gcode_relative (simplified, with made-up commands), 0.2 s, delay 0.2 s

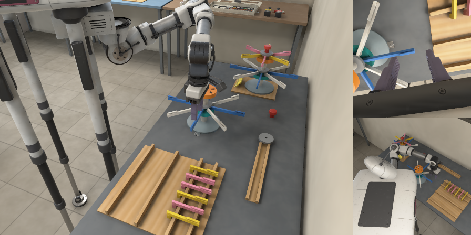R 470 -338 981, 1 0 -100, -61 -79 -1, 48. Base. Camera 206 -1047 1538, 20 77 -61, 96 -26 -1

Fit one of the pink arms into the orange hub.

G91 G1 X-20.1 Y-35.7 Z-24.7 A0.0 B0.0 C0.0 S27.7
